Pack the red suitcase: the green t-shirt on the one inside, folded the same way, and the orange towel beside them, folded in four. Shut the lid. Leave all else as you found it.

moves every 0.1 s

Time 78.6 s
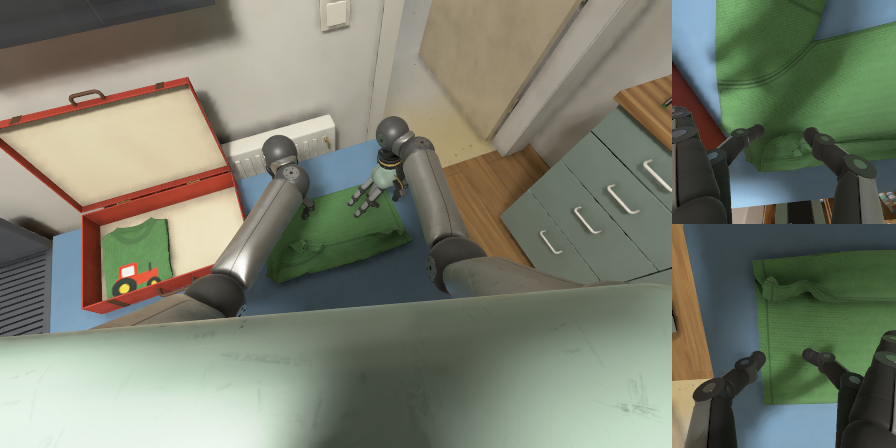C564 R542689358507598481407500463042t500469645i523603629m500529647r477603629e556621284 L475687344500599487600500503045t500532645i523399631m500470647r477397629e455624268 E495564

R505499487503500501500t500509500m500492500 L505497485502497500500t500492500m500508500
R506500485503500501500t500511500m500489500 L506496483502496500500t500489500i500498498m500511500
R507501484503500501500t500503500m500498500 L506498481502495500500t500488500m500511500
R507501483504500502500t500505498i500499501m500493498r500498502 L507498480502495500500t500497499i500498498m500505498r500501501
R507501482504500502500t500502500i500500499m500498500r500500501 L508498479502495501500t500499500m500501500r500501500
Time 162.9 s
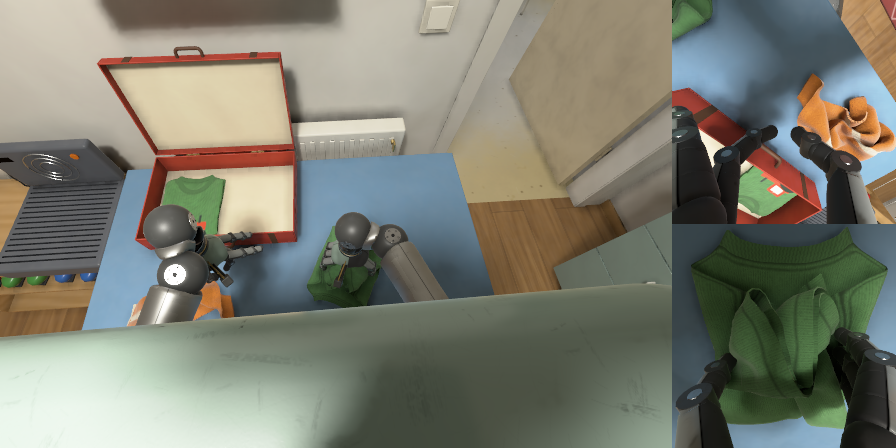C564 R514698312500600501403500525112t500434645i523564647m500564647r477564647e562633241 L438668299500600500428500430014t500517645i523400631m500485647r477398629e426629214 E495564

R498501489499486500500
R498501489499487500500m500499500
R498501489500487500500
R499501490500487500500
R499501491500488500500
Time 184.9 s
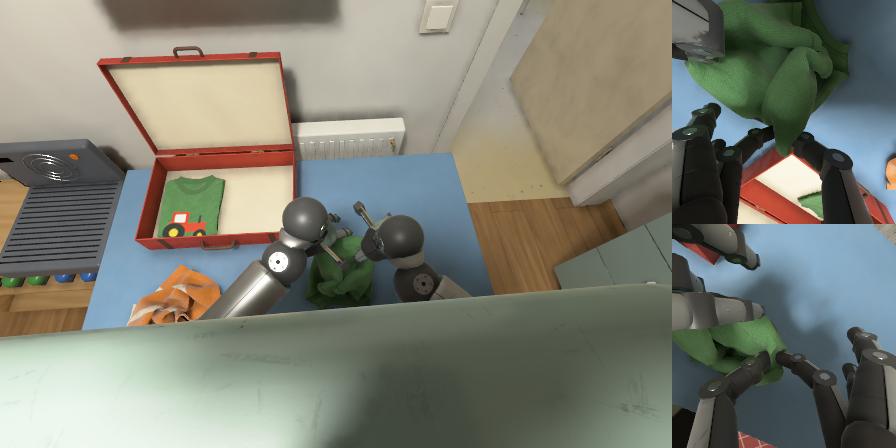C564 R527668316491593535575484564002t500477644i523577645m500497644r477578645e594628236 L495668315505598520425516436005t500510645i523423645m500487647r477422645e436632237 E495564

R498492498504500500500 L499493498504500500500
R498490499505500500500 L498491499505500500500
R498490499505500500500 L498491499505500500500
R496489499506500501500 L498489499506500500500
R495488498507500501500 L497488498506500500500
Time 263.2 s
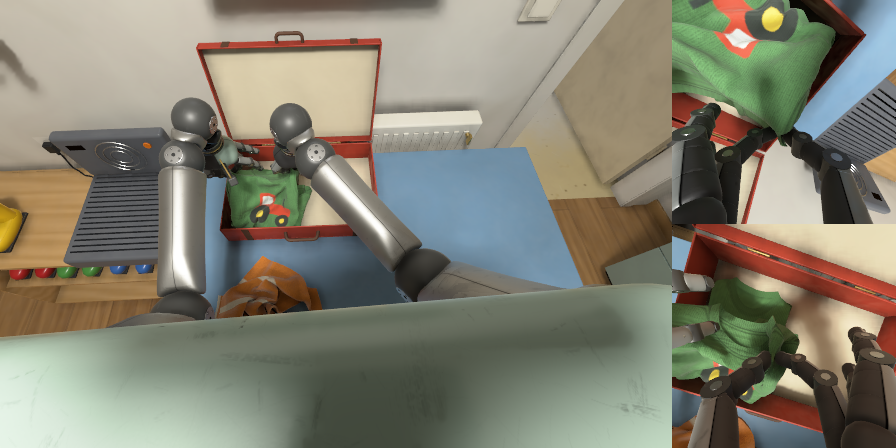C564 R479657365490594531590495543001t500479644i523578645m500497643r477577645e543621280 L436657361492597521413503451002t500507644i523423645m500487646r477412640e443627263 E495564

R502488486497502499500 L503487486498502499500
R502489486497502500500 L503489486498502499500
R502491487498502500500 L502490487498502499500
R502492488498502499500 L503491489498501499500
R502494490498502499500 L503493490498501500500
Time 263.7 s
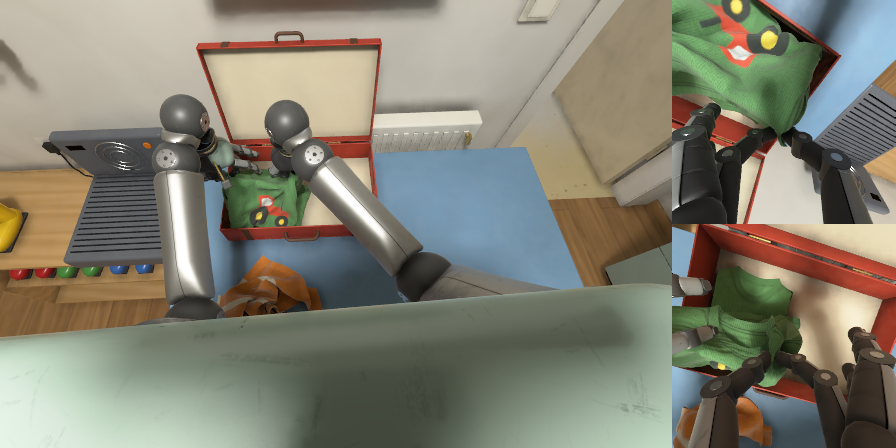C564 R479652358492596527592496539001t500479644i523578645m500497643r477577645e543621279 L437652355495598518411504454002t500507644i523423645m500487646r477412640e448628261 E495564

R501496495 L501496494
R501499497
hold
L501499499
hold
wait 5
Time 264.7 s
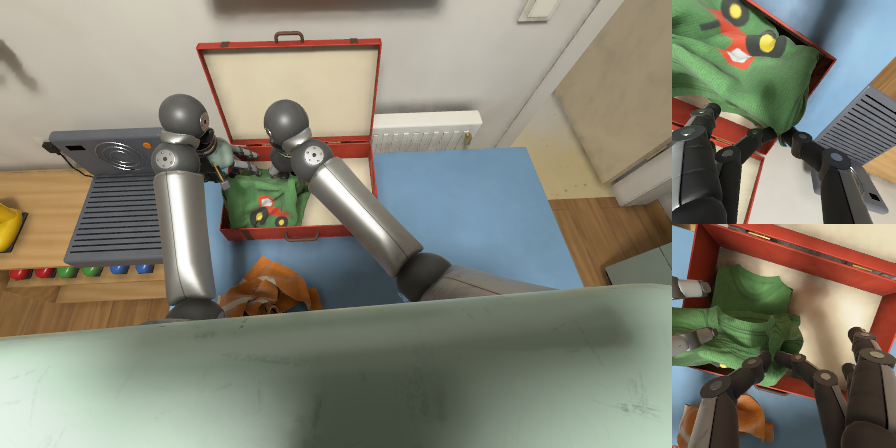C564 R480652357492596527592496539001t500479644i523578645m500497643r477577645e543622278 L437652354495598517411503454002t500507644i523423645m500487646r477412640e448628260 E495564

R501496500503500500500 L501496500503501500500
R502493501505500500500 L502493501505501500500
R502491502507500500500 L503491502506501500500
R502490502507500500500 L503490503507501500500
R503490502507500500500 L502490503508501500500
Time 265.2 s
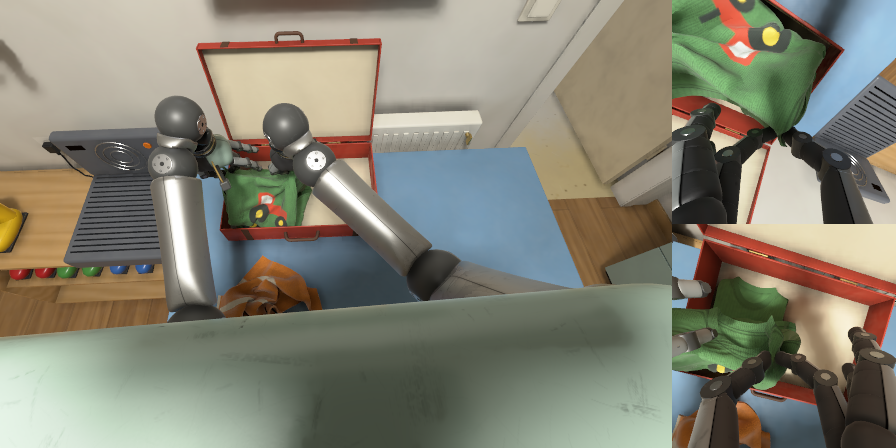C564 R480649358493593535592493538001t500479644i523578645m500497643r477577645e548622280 L437649355495597526410507456002t500507644i523423645m500487646r477412640e449629258 E495564

R502489502508500500500 L502489503508502500500
R502488502509501500500 L502489502508502500500
R502488502509500500500 L502488503509501500500
R502486502509500500500 L502486503509501500500
R503485502509500500500 L503485503510502500500
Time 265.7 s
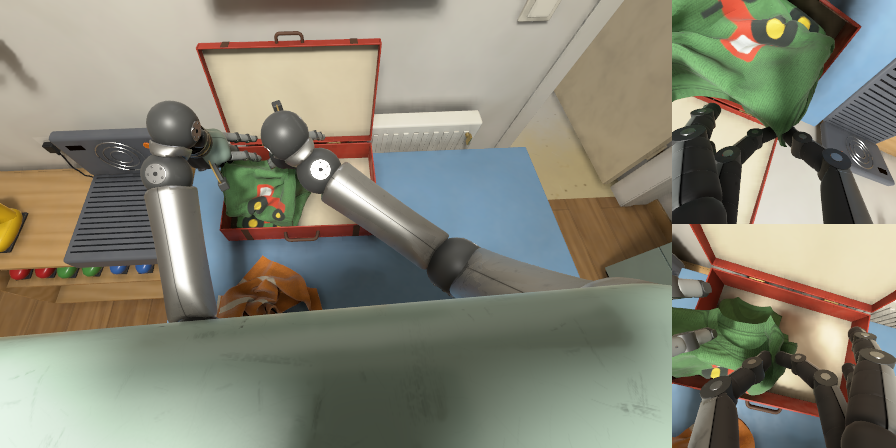C564 R481642360493586551592486536001t500479644i523578645m500497644r477577645e557620285 L438642358496590542409514461002t500507644i523423645m500487646r477412640e450630254 E495564

R503485503509500500500 L503484504510502500500
R503484504510500499500m500485492 L502483504510502500500
R502482504511500499500 L502483504510502500500
R502481504511500500500 L503483504511502500500
R503481504511500501500 L503481504512501500500
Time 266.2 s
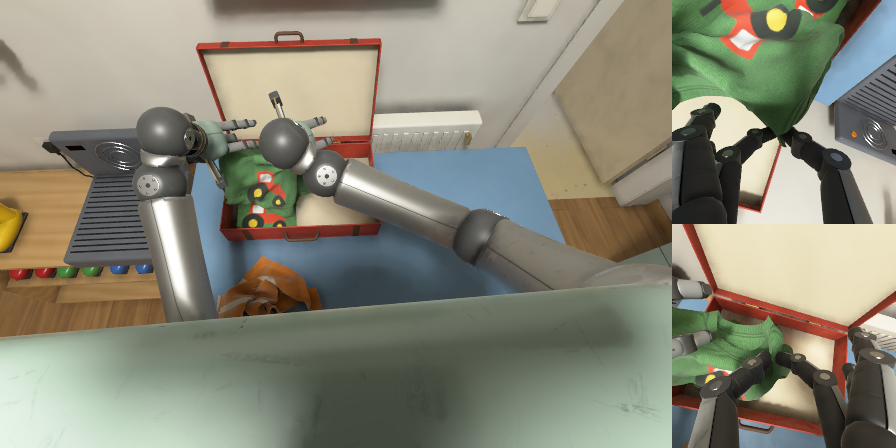C564 R482633363494575566592479533001t500479644i523578645m500497644r477577645e567614295 L439634360498582558408521467002t500506644i523423645m500486646r477412640e452631250 E495564

R503480504511500501500 L503480504512501500500
R503478504512500500500m500485491 L503479504512501501500
R503477504512500500500 L503477505513500501500
R503477505512500501500 L502476505513500501500
R502476505513500501500 L502476505513500501500
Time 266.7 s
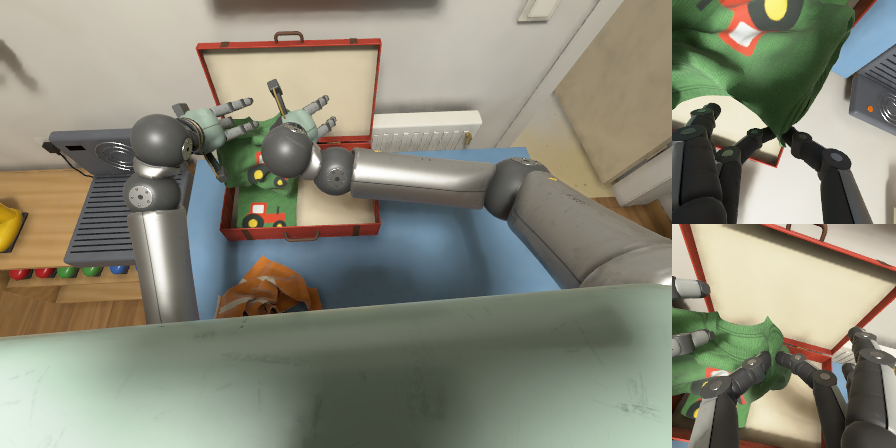C564 R483622366493559581592473527001t500479644i523578645m500497644r477577645e575598309 L441622364497566575407526473002t500506644i523423645m500486647r477412640e444632245 E495564

R502474505513500501500 L503474505513500500500
R503473505512500501500 L503474505513500500500e468497496
R503473505512500501500 L504473505513500501500
R504474505512500501500 L504474505513500501500
R504474504512500500500 L503473504512501501500
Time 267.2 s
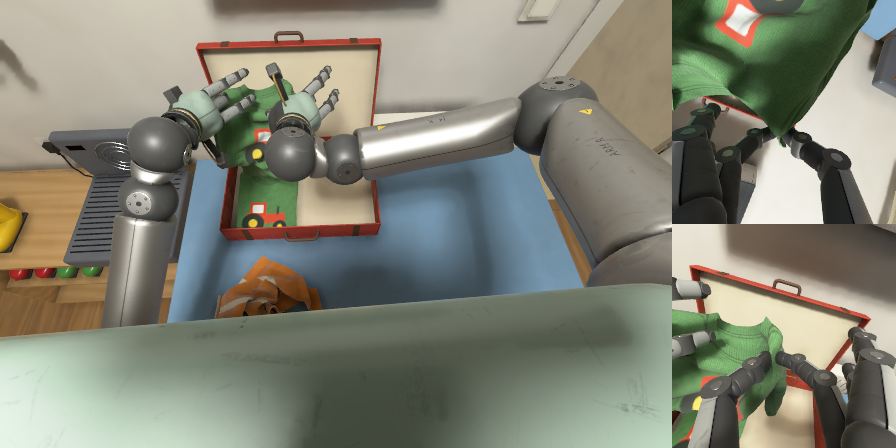C564 R485608370492538592593470520001t500479644i523578645m500497644r477577645e577573322 L442607367496547588407531479002t500506643i523423645m500486647r477412640e423629243 E495564

R504473504511500500500 L504473504511501501500
R504473504508500501500 L505474503509500500500
R505474503506501501500 L505475503507500500500
R506475503506501500500 L505474504507500501500
R505475503506500500500t500512496 L506474504506500501500e497495515
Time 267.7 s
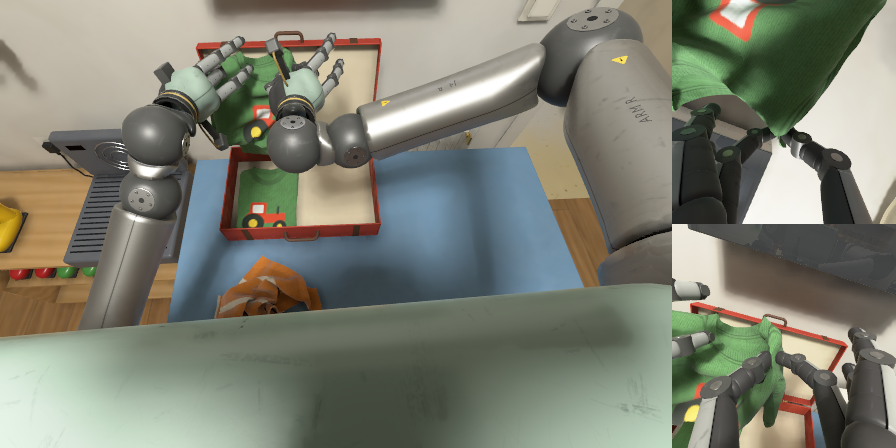C564 R487593372492523597593467515001t500479644i523578645m500497644r477577645e576556326 L444593370496532595407533485002t500506643i523423645m500486647r477412640e414625247 E495564

R505475503505500500500 L505475503506500500500
R506475502505500500500 L506475502505500500500
R506476502505500500500 L506476502505500501500
R506477503505500500500 L506476502505500501500
R506479502505500501500 L506478502505500500500
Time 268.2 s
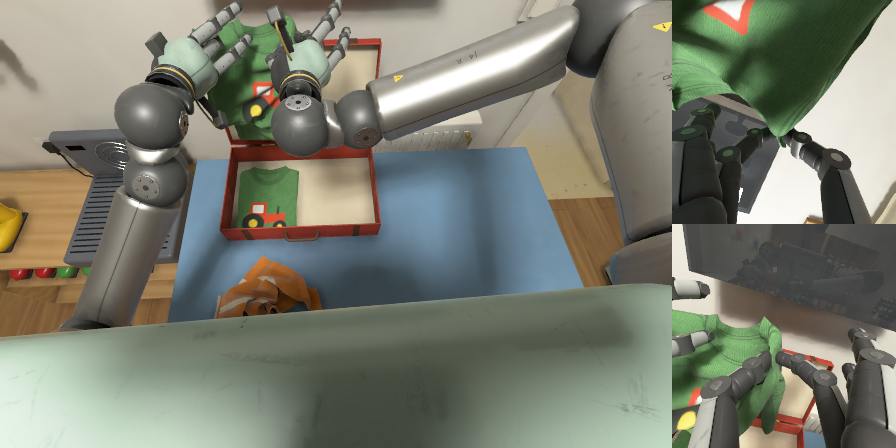C564 R490581375492514599593466512001t500479644i523578645m500497644r477577645e578546326 L447580372496523597406533488002t500506643i523423645m500486647r477412640e413622255 E495564

R506479501505500501500 L506479502505500500500
R505478501505500500500 L506479501504500500500
R505480501504501500500 L506480501504500500500
R505482501504501500500 L505482501504500500500
R504484501503500500500 L504484501503500501500
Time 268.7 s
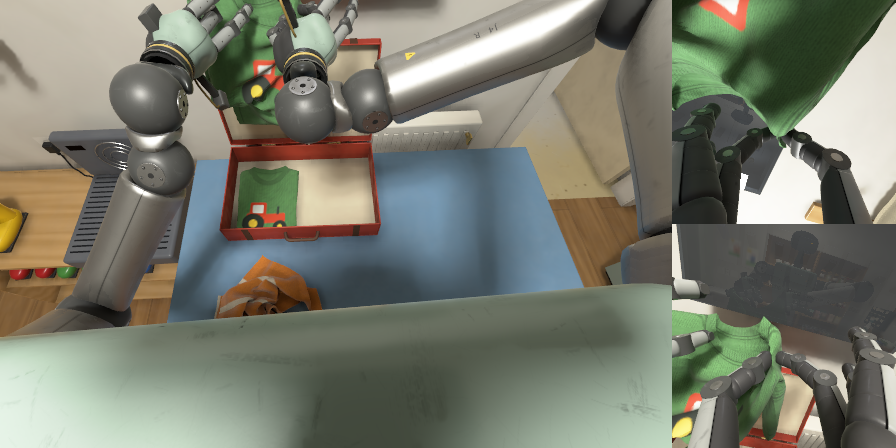C564 R492569376493505600594466508001t500479644i523578645m500497644r477577645e580537325 L449569374496515599406534491002t500506643i523423645m500486647r477412640e412619262 E495564

R503489500 L503489500
L502496498501500500500
L501499498
hold
hold
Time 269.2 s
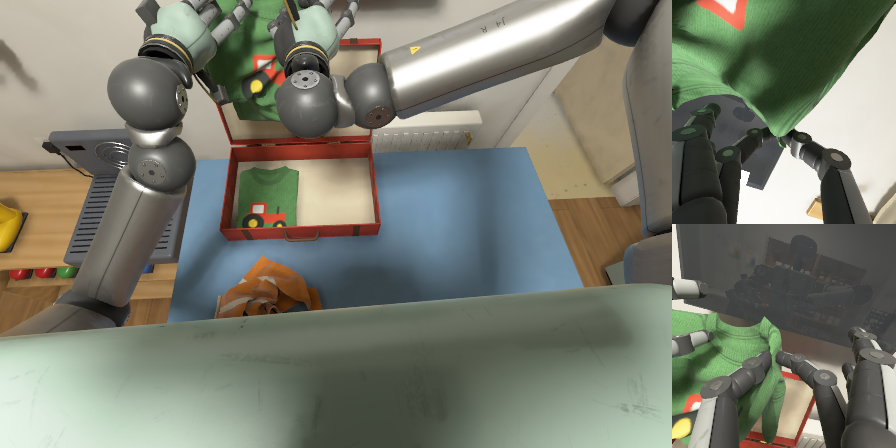C564 R493567376492504600594466509001t500479644i523578645m500497644r477577645e581536325 L450567374496514599406534492002t500506643i523423645m500486647r477412640e411618264 E495564

hold
hold
hold
hold
hold
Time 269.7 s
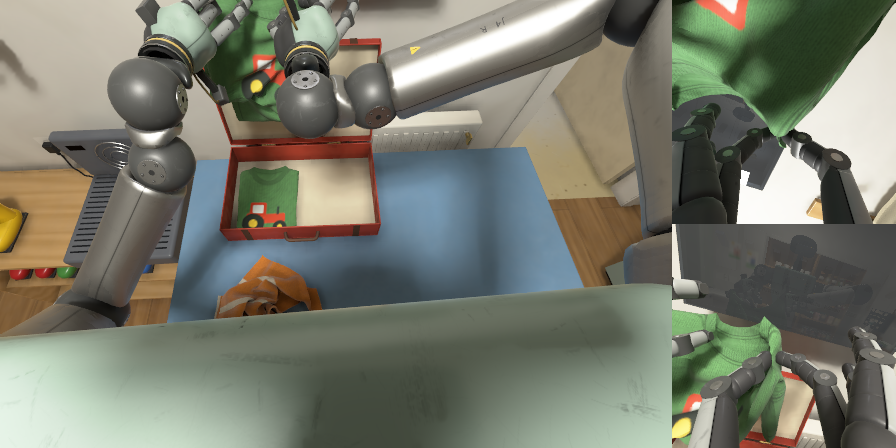C564 R493567376492504600594466509001t500479644i523578645m500497644r477577645e581536325 L450567374496514599406534492002t500506643i523423645m500486647r477412640e411618264 E495564

hold
hold
hold
Le494496503
Le479485506
Le468477507
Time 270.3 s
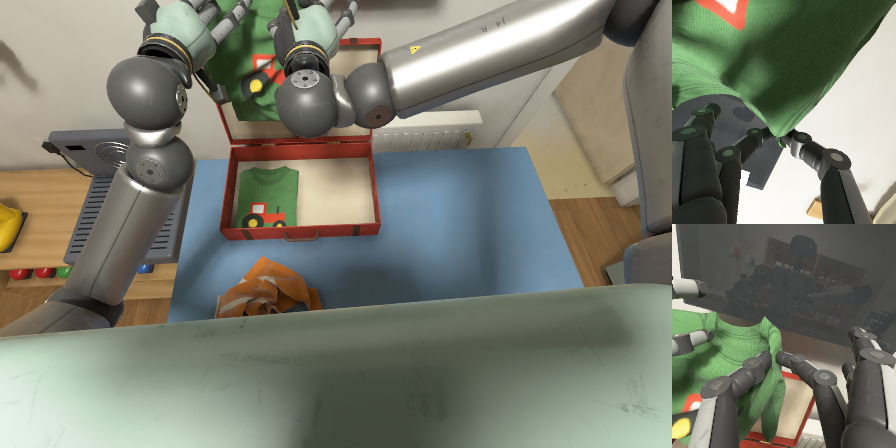C564 R493567376492504600594466509001t500479644i523578645m500497644r477577645e581536325 L450567374496514599407535492002t500506643i523423645m500486647r477412640e409617264 E495564

Le457466509
Le463467508
Le463464509
L503498498e458458510
Le441436514
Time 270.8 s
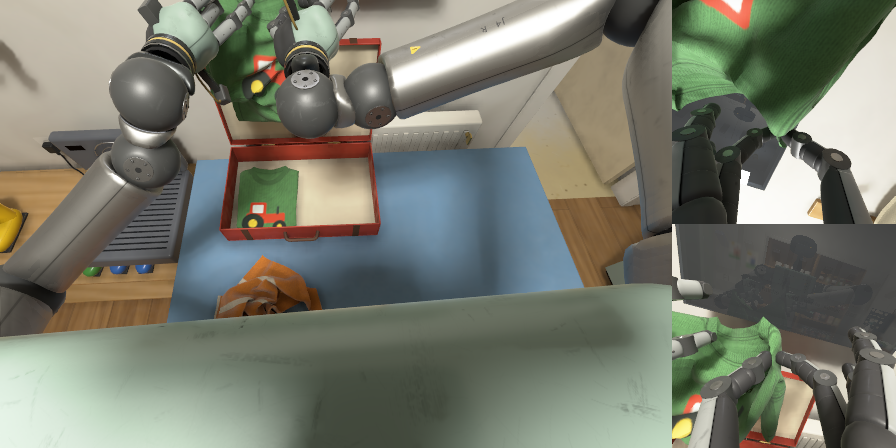C564 R493567376492504600594466509001t500479644i523578645m500497644r477577645e580536325 L450567374496513599406534491002t500506643i523422645m500486647r477411640e394605268 E495564

L497499499e461450509
Le481470505
Re502503500 Le484473505
Le486473504
Le488474504
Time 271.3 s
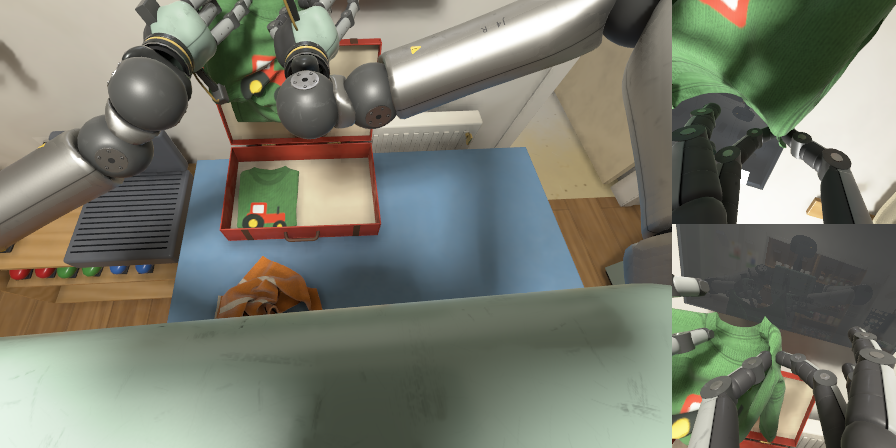C564 R493567376492504600594466509001t500479644i523578645m500497644r477577645e581536325 L450567374496513599406534491002t500506643i523422645m500486647r477411640e379583271 E495564

Le490475504
R502501499 L503502498e494481505
R506505500499500500500 L506506499498500500500e501494506
R510510500498500500500 L511511500497500500500e507503508
R514513501497500500500 L514512501497500500500
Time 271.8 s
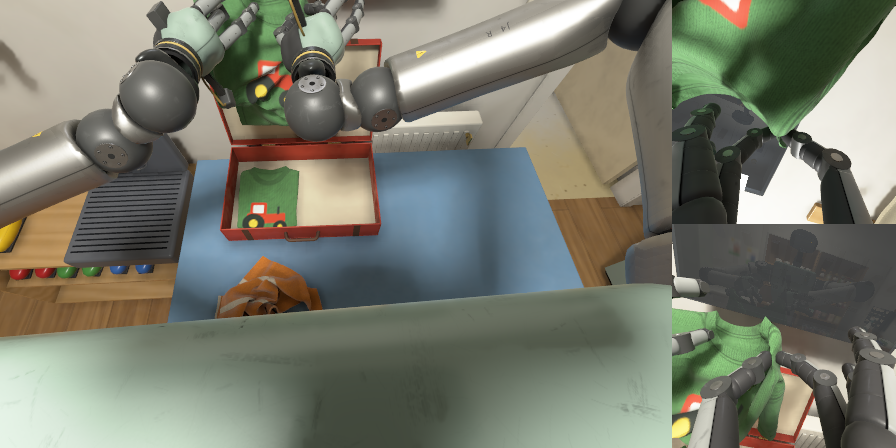C564 R495570377492506600593466509001t500479644i523578645m500497644r477577645e583537324 L452570374496516599407534491002t500506643i523422645m500486647r477411640e378575274 E495564

R515513501496500500500 L516514501497500500500
R516514501496500500500 L517514500496500500500
R517515500496500500500 L518515499496500500500
R519514499496500500500 L519515499495500500500
R521514499495500500500 L521514499495500500500
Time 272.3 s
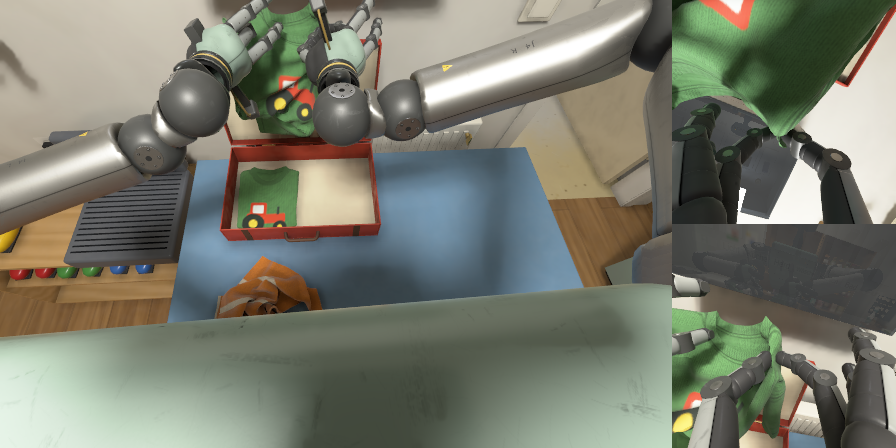C564 R504579377493514599593466512001t500479644i523578645m500497644r477577645e592541322 L461579375496524597407534488002t500506643i523422645m500486647r477411640e383577280 E495564

R522515499495500500500 L522516498495500500500
R523514499496500500500 L523513498496500500500
R524513498496500500500 L525513497496500499500
R524512496496500500500 L525512496496500499500
R525511496497500500500 L526511496497500500500
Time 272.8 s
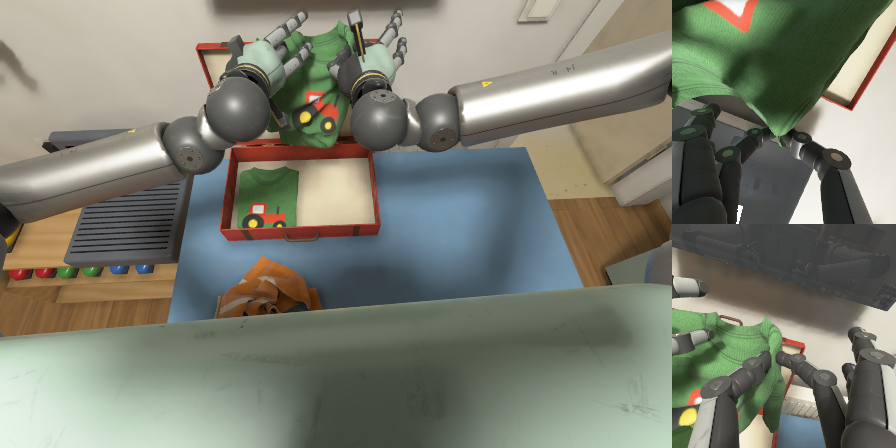C564 R515586377492522597593467515001t500479644i523578645m500497644r477577645e604547317 L472586375496531595407533485002t500506643i523422645m500486647r477411640e392579289 E495564

R525510496498500500500 L526511496497500500500
R526509496498500500500 L525510496
R526510496497500499500 L526510495498500500500
R525509496e521511485 L525507495498500500500
R524508495498500500500e520510485 L525507494497500500500
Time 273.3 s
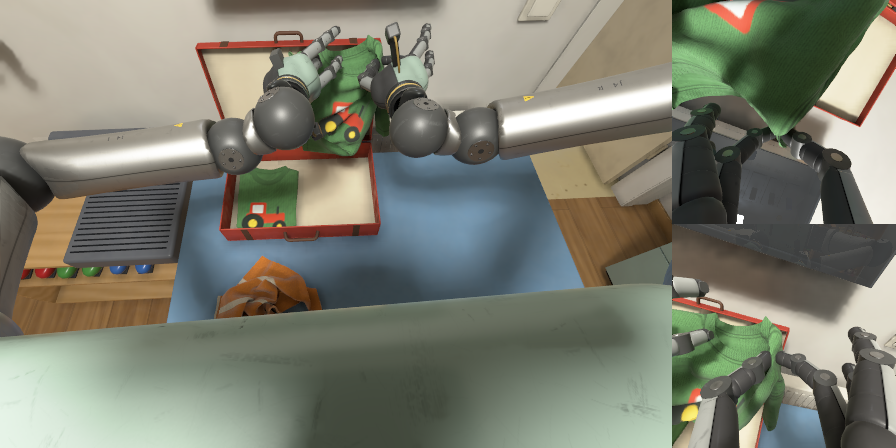C564 R530592376492527596593467516001t500479644i523578645m500497644r477577645e616547310 L487592373496536593407532483002t500506643i523422645m500486647r477411640e402576298 E495564

R523505495498500500500e522512482 L523506495497500500500
R522504495e519513482 L521504495
R519504495499500500500e518512482 L519504495499500500500
R514504495499500500500e514509485 L514502497499500499500
R507502497e507505492 L507501497
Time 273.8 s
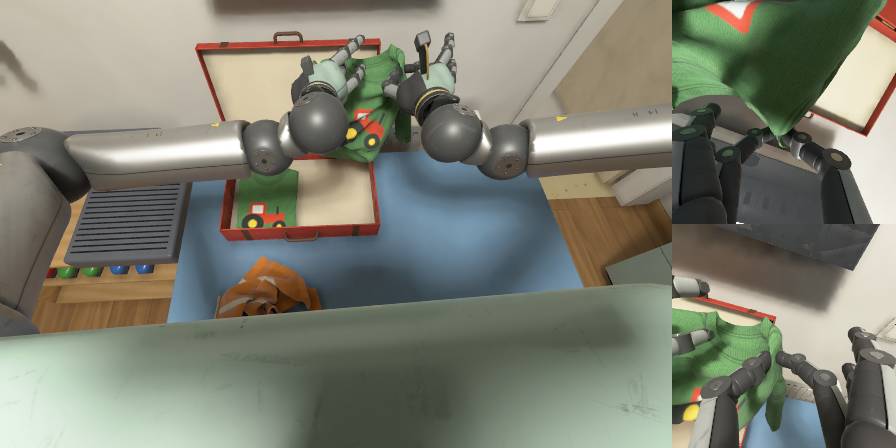C564 R540595374492530595593468517001t500479644i523578645m500497644r477577645e626552300 L497595372496539592407532482002t500506643i523422645m500486647r477411640e412577303 E495564

R501500498e502504497
Re500502499 L498499499500501500500
hold
hold
hold
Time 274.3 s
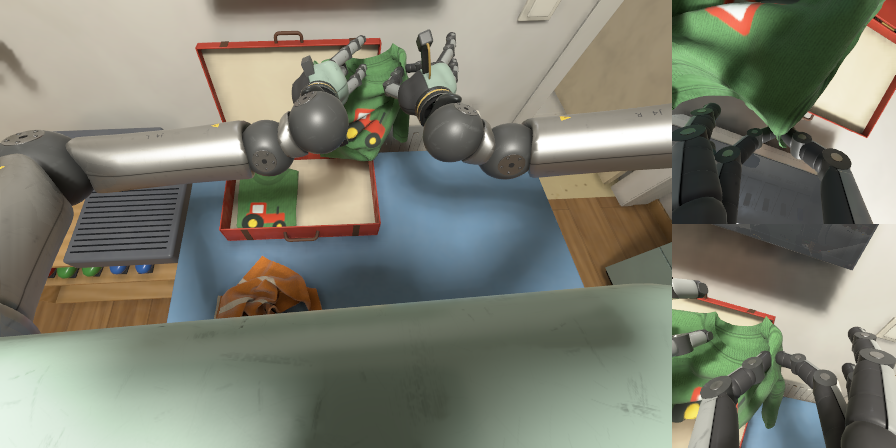C564 R540594374492529595593468517001t500479644i523578645m500497644r477577645e627552299 L498595372497539592407532483002t500506643i523422645m500486647r477411640e412578303 E495564

L500499498
hold
B499497500
B497488499
B494475499
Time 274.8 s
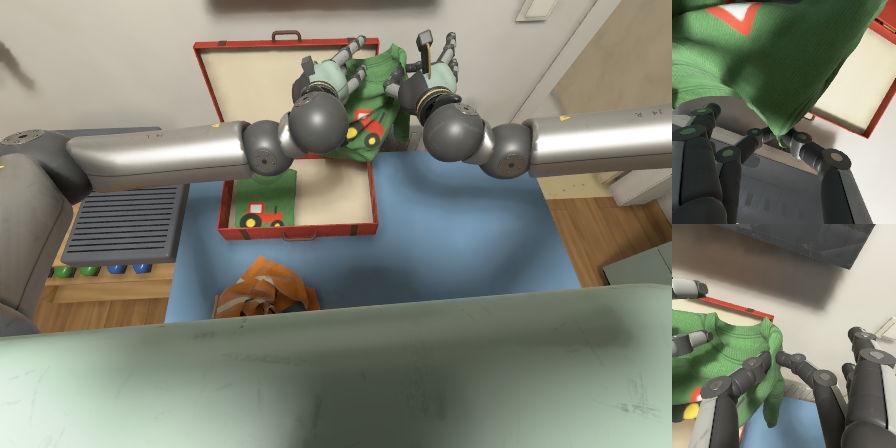C564 R541594374493529595593467517001t500479644i523578645m500497644r477577645e627552299 L498595371497539592407533483002t500506643i523422645m500486647r477411640e413578303 E495564

B491463498
B488454497
B486446496
B485441497
B485439497
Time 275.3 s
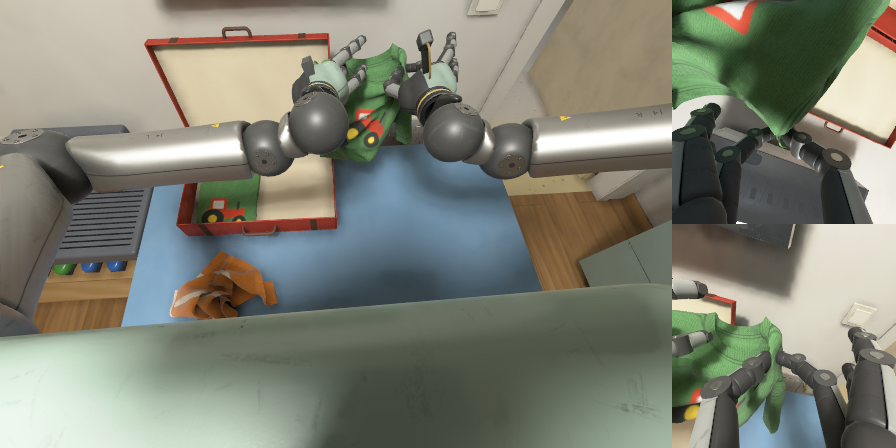C564 R540594374492529595593468517001t500479644i523578645m500497644r477577645e623552300 L498594371497539592407532483002t500506643i523422645m500486647r477411640e408578304 E495564

B485440496
B486443496
B487449497
B489458498
B491467498
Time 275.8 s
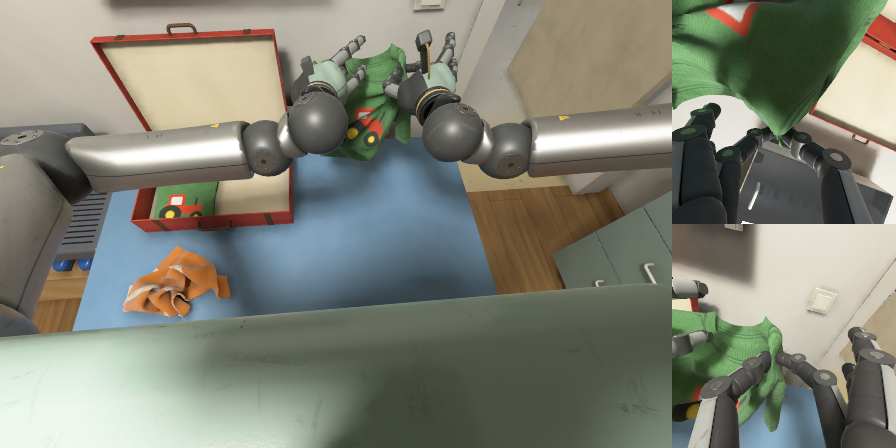C564 R539594374492529595593468517001t500479644i523578645m500497644r477577645e623552300 L497594372496539592407532483002t500506643i523422645m500486647r477411640e408578303 E495564

B495478499
hold
hold
hold
hold
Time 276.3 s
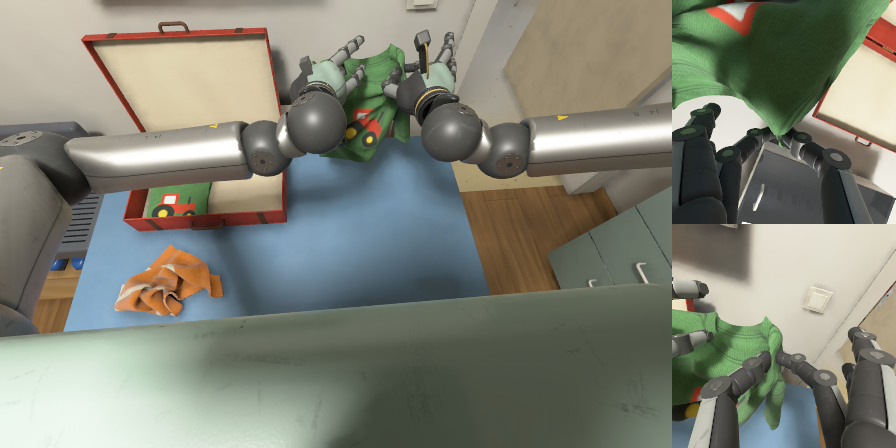C564 R540594374492530595593468517001t500479644i523578645m500497644r477577645e627552300 L497595372497539592407533483002t500506643i523422645m500486647r477411640e412578302 E495564

hold
hold
hold
hold
hold
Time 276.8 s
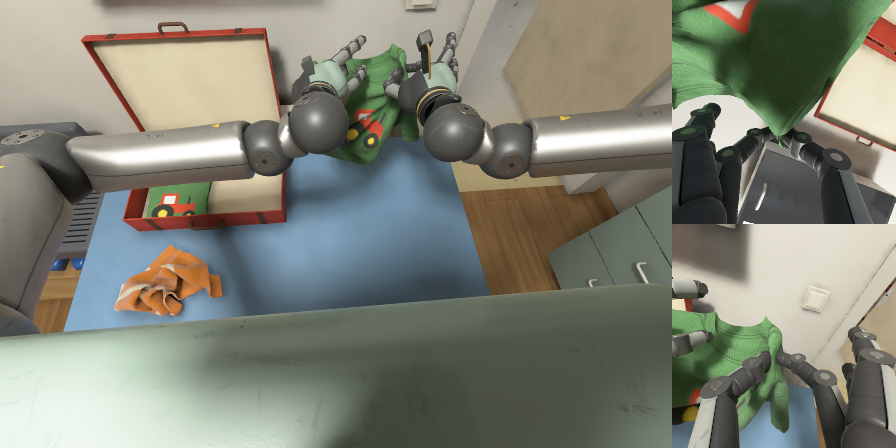C564 R540594374492529595593468517001t500479644i523578645m500497644r477577645e626552299 L498595372497539592407532483002t500506643i523422645m500486647r477411640e412578303 E495564

hold
hold
hold
hold
hold
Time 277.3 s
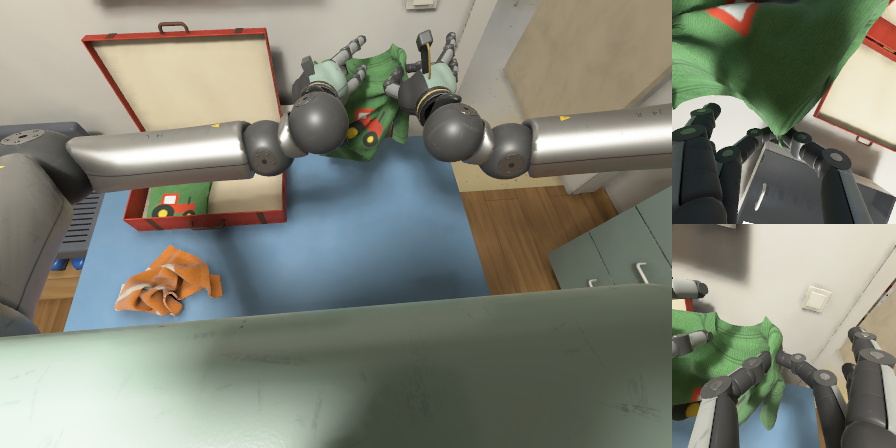C564 R540594374492529595593468517001t500479644i523578645m500497644r477577645e627552300 L498595372497539592407532483002t500506643i523422645m500486647r477411640e412578303 E495564

hold
hold
hold
hold
hold
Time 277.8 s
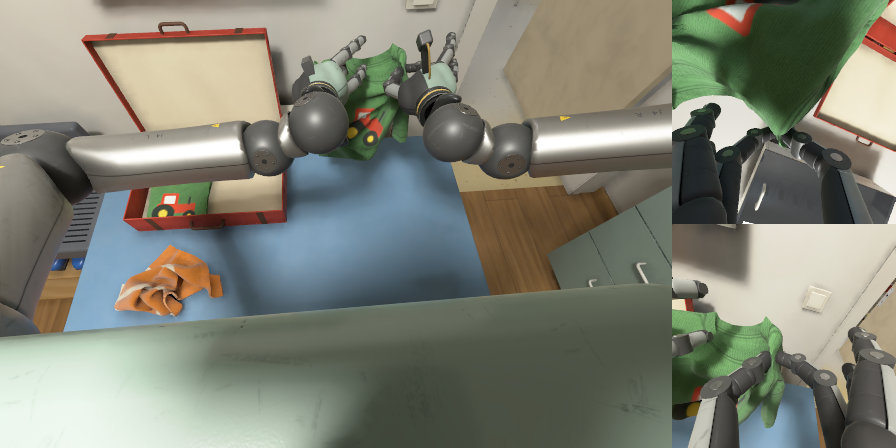C564 R540594374492529595593468517001t500479644i523578645m500497644r477577645e627552299 L498595372497539592407532483002t500506643i523422645m500486647r477411640e412578303 E495564

hold
hold
hold
hold
hold
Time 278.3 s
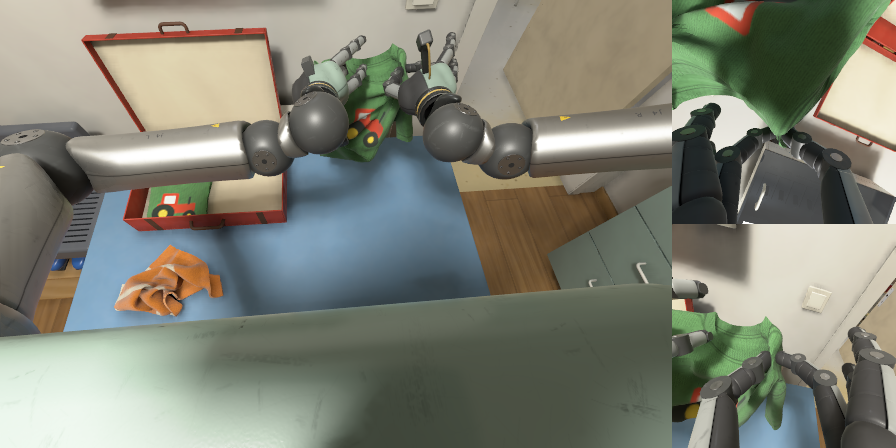C564 R540594374492529595593468517001t500479644i523578645m500497644r477577645e627552299 L498595372497539592407532483002t500506643i523422645m500486647r477411640e412578303 E495564

hold
hold
hold
hold
hold
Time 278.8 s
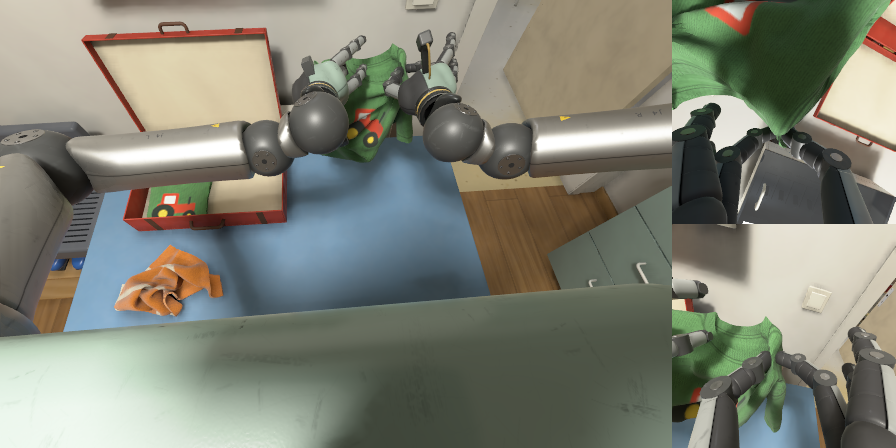C564 R540594374492529595593468517001t500479644i523578645m500497644r477577645e627552299 L498595372497539592407532483002t500506643i523422645m500486647r477411640e412578303 E495564

hold
hold
hold
hold
hold
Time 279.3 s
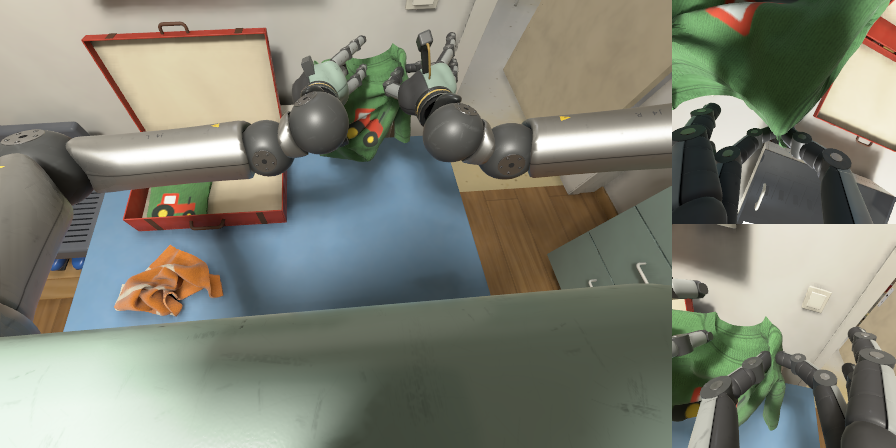C564 R540594374492529595593468517001t500479644i523578645m500497644r477577645e627552299 L498595372497539592407532483002t500506643i523422645m500486647r477411640e412578303 E495564

hold
hold
hold
hold
hold
hold
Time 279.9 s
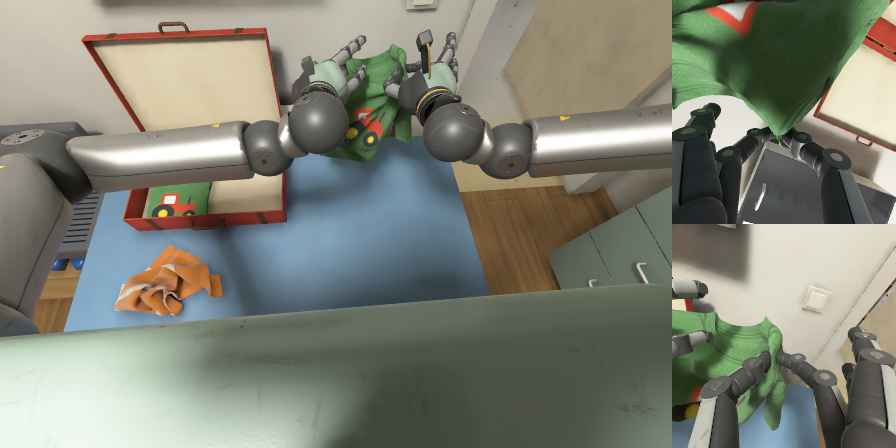C564 R540594374492529595593468517001t500479644i523578645m500497644r477577645e627552299 L498595372497539592407532483002t500506643i523422645m500486647r477411640e412578303 E495564

hold
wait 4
R498507498 L498506498
R497514498499500500500 L497514498499500500500
R496518498e493513506 L496518499498499500500
R496520498498499500500e494514505 L497519498498499500500e500507497
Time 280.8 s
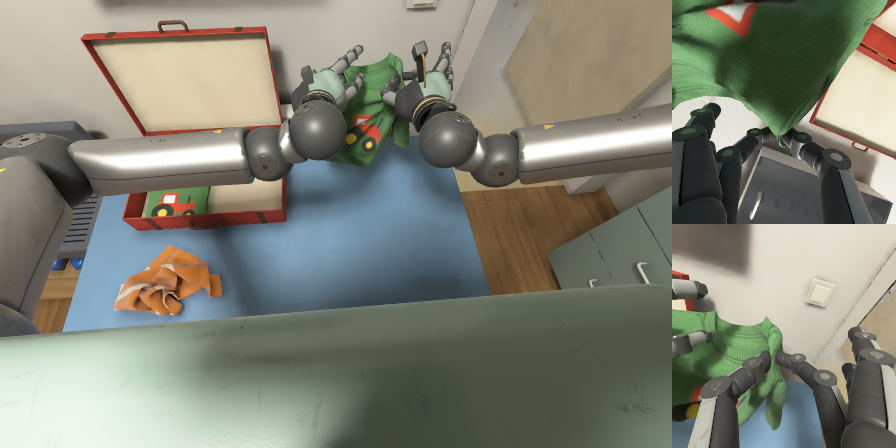C564 R539600374492531595593468518001t500479644i523578645m500497644r477577645e624552302 L497600372496541591407532481002t500506643i523422645m500486647r477411640e412579302 E495564

R496520497e492511505 L497519497e499501496
R497519497498500500500e492511505 L497519497499500500500e499501497
R496523496498500499500e494518502 L496522497497499500500e501510497
R496523497498499499500e495517501 L497522497
R497524496498499500500e495511501 L498523496498500499500
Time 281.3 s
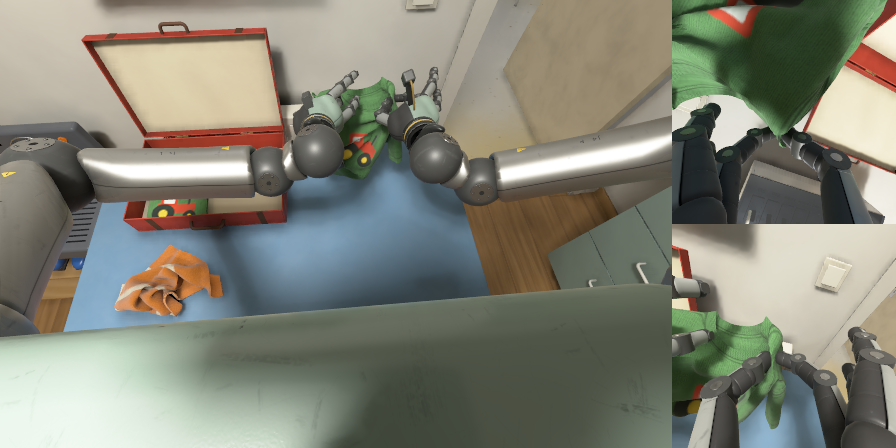C564 R538611374491534593593468520001t500479644i523578645m500497644r477577645e621560304 L496612371495543590407531480002t500506643i523422645m500486647r477411640e412580302 E495564

R498524496498500500500e494511502 L498523496498500499500
R498524495498499500500e496516500 L498524494497499500500
R498524494498499500500e498520496 L499524493497499500500
R499524491497500500500 L499524491
R499525488497500500500 L500524487498500500500
